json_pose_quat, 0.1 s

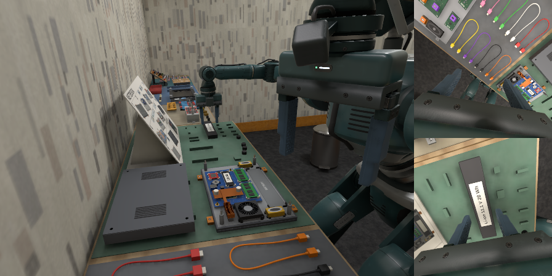R 410 -504 54, 0 1 -100, -100 2 0, 54. L 398 326 266, 0 0 -100, 49 -87 0, 90. Base. Camera 570 576 407, -12 -92 -37, -99 15 -5
{"right": {"position": [0.410, -0.504, 0.054], "rotation": [0.005, -0.699, 0.715, 0.005], "gripper": 0.054}, "left": {"position": [0.398, 0.326, 0.266], "rotation": [0.002, 0.967, 0.254, 0.000], "gripper": 0.090}, "base": [0.000, 0.000, 0.000]}

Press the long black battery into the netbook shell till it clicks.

{"right": {"position": [0.410, -0.508, 0.051], "rotation": [0.004, -0.702, 0.712, 0.002]}}
